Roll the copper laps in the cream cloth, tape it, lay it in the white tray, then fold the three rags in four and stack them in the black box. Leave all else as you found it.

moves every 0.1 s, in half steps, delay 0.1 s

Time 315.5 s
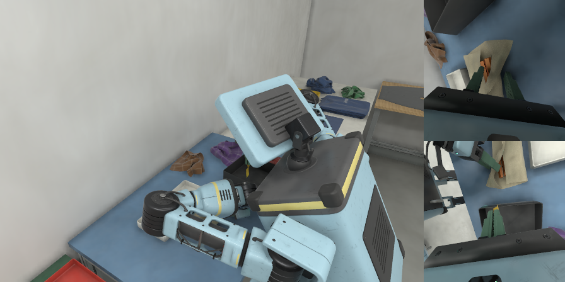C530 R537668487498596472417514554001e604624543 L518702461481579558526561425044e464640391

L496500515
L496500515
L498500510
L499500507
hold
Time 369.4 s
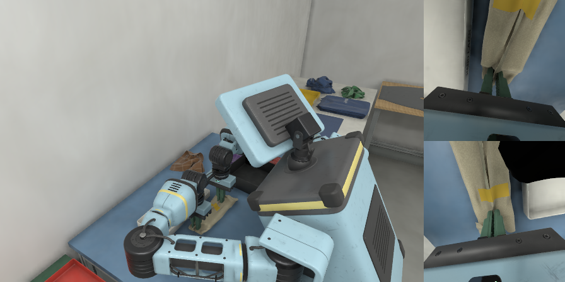C530 R508703470501600499416501555003e559628526 L484707440500600500583500445006e457649367

hold
hold
hold
hold
hold
hold
hold
hold
L499504498
hold
L500504500
hold
L502504499
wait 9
R501502502502500499490 L502504499499500498490
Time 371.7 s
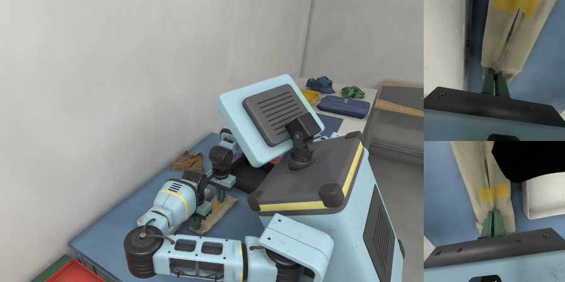C530 R508703470501600499416501555003e559628526 L484707439500600500583500445006e457649367

R501500502 L502502499
R501496502 L500500500
R500492500 L500498500
R498492501 L503496501
R498490501501500502500 L503496501
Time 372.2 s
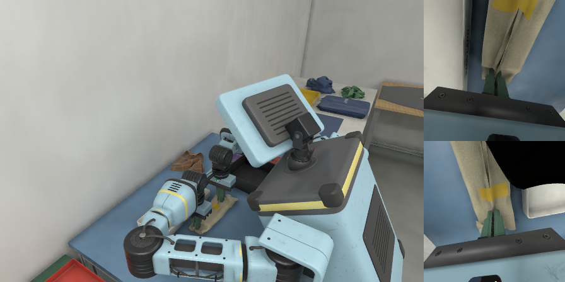C530 R508702471501600500416501555002e559628526 L484706439501600500583499445003e457649367

R499488503 L503494501
R501486502 L503490501
R498484501 L503488503
R498484501e503484497 L503488503
R498484501 L503488501
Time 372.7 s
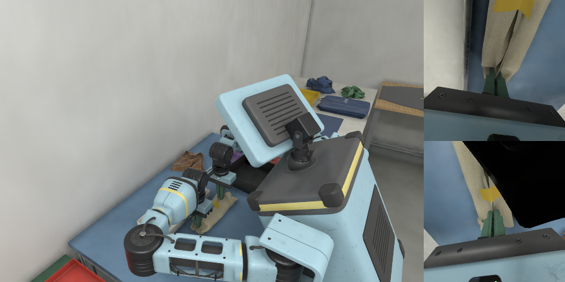C530 R508698471501600500416500555002e559626526 L485704440501600500583499445003e457648367

R498482501 L503486501501500502500
R499482503 L503486501
R499482503 L503486503e501482502
R498482501 L503486503e501482502
R498480501 L503486501e501490502
